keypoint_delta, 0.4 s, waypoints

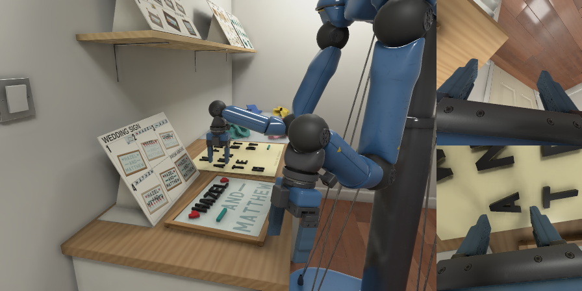R -6 418 1200, 0 100 -1, 96 -1 -29, 63. L 131 354 508, -17 98 -12, 30 -6 -95, 94. Base. Camera 463, -1 28 96, 100 2 0

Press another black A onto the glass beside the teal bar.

R499503514501501501501501501 L500500500 B500500500
